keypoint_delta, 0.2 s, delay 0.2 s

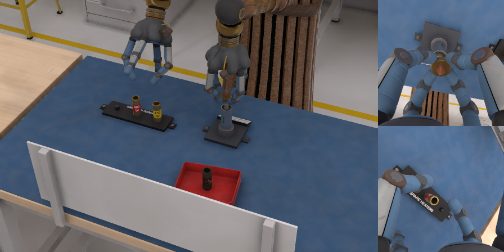R -170 1133 1569, -21 80 -56, -94 -1 34, 46, tips 0 -33 179, 140 0 163, 0 33 178, -141 0 162. L 78 1149 1491, -3 100 -5, -81 -5 -59, 27, tips 0 24 178, 24 1 178, 0 -23 178, -23 0 178. Camera 1307, -2 65 76, 100 3 0

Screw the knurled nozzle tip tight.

R466500512493494491488496503i506500494m500500500r498500498 L497519494521504521497499503t499467478i457503469m500539473r544503466
